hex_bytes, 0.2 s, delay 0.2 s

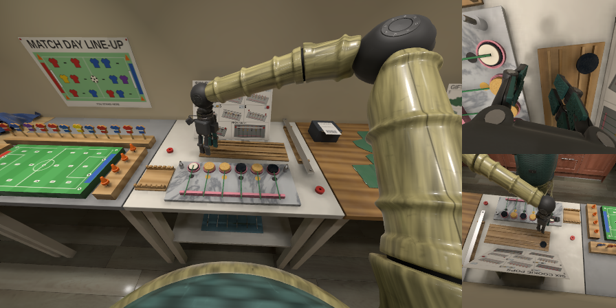R -100 434 551, 0 100 0, 45 0 89, 52. Camera 503, 0 66 76, 100 0 0

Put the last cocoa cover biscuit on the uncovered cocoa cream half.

8E59637FC80080080089A
